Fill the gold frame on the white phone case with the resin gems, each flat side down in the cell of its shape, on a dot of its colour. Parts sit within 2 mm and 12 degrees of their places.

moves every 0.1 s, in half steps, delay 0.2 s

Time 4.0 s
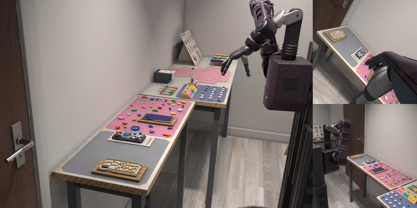C521 R587584573500600500401500513081t513490603i518589604m503590605r489590602l476588586e622523636

hold
Rm500499500
Ri498500500m500484499r500491501l500498501
Ri496500500m500463488r500464495l502480506
Ri496500500m501453468r502447473l505455497
Ri497500500m502465463r502458456l506449473
Rm501485474r502481463l503469461
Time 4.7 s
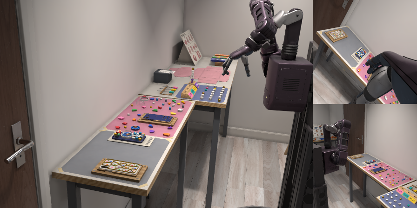C521 R587584573500600500401500513073t513490603i515589604m503561599r489564601l478575591e622523636

Rr501497482l501490471
Rm500499495l500500487
Rm500500496r500500496l501500495
B501502500
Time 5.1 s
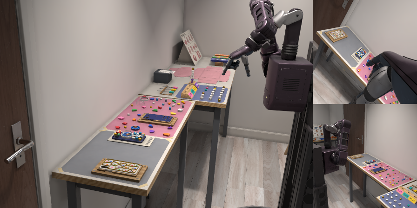C521 R587584573500600500401500513060t513489603i513589604m505536566r492533559l482532553e622523636

B503508499
B505515497
B508523496
B510530495
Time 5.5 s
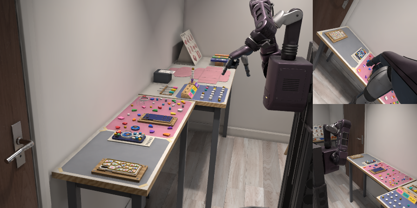C521 R585584571500600499401500513061t513489603i513589604m505537563r492533556l482533550e621523633

B513537494
B515543492
B517548492
B519553491
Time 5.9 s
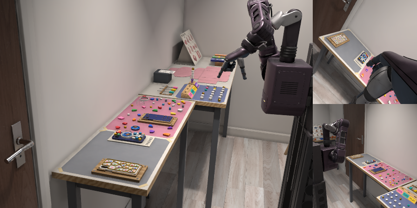C521 R577584557500600500401500515061t513489603i513589604m505537563r492533556l482533550e614523619

B520557490
B522561489
B523564489
B523565489
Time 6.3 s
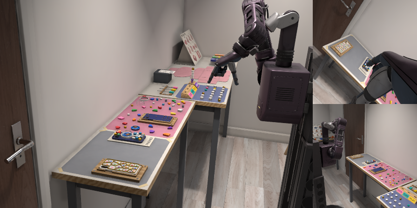C521 R564584537500600499402500518061t513489603i513589604m505537563r492533556l482533550e602523597

B523566489
B523567489
B523565489
B523564489
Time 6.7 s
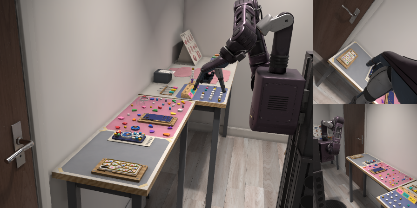C521 R547584512500600500402500521061t513489603i513589604m505537563r492533556l482533550e588523571

B522561489
B520557490
B519553491
B517549492
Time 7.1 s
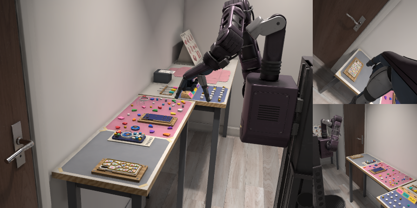C521 R530585490500600500403500525061t513489603i513589604m505537563r492533556l482533550e573523548

B515542493
B513536494
B510530495
B507523496
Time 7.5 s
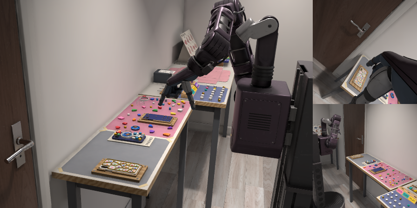C521 R519585475500600500404500527061t513489603i513589604m505537563r492533556l482533550e563523532

B505515497
B503507499
hold
hold
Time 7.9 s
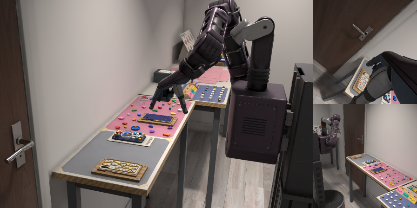C521 R514585469500600500404500528061t513489603i513589604m505537563r492533556l482533550e559523526

hold
hold
hold
hold
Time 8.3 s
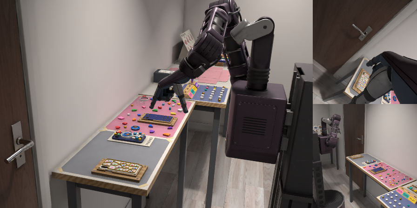C521 R515584470500600500404500527061t513489603i513589604m505537563r492533556l482533550e559523526

R500500500
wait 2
R494508511t500506501i500494501e485506513
R487520526500498500500t500510499i500489497e469512531
R474538550500496500500t500512495i500486491e455518552
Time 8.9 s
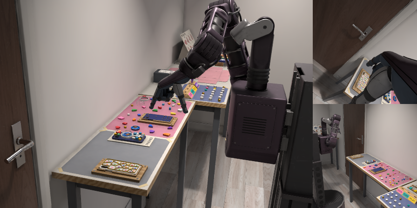C521 R514585470500600500404500527060t513490603i513588604m505537563r492533556l482533550e558523527

R461554572500496500500t500513489i500487487e456522565
R455564585500494500500t500511488i500490490
R453568591500494500500t501511491i501490495
R453570593502494500500t501510496i501495499e462538580
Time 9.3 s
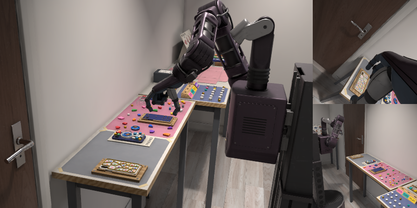C521 R508593482500600500403500525034t513506597i513570594m505537563r492533556l482533550e549528540

R451572594502494500500i500495500e463546582
R451572594500494500500i500497500e472546578
R451572592500494500500t500501500i500498500
R453570593500494500500
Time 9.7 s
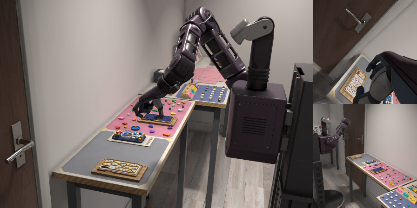C521 R498608502500600500402500520020t514517591i514562592m505537563r492533556l482533550e542536557

R453570593502494500500t499498500i500498500
R453570593502494500500t500504499i501494498m501500498r500501498l500501498
R451570590500492502500t500501500i500501500m501500500r500501500l500501500e496570573
R455566585500494502500i500502500e500588580
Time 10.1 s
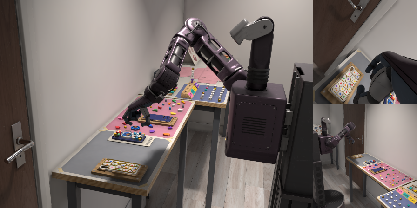C521 R487623522501600500401501515019t514517591i514560591m505537563r492533556l482533550e539548572

R460558576502496500500m500500501r500500501l500500501e502588570
R470542557502496500500l500499500e505558544
R483524533
R494510511
